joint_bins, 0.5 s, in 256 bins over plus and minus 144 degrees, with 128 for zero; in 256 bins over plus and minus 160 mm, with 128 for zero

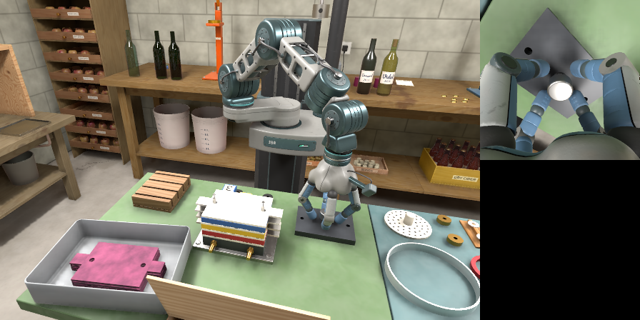R joints 63 -104 48 75 0 57 132, 497 164 36, 0 0 -100, -2 -100 0, 44, tips 0 -31 157, 31 0 157, 0 31 157, -31 0 158. Torso joints 545. Base. Camera 1117 77 510, -86 -19 -48, -22 98 1

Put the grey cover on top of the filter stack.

128 128 128 128 128 128 128 54 128 132 128 125 128 128 128 124 128 132 128 128 128 128 128 128
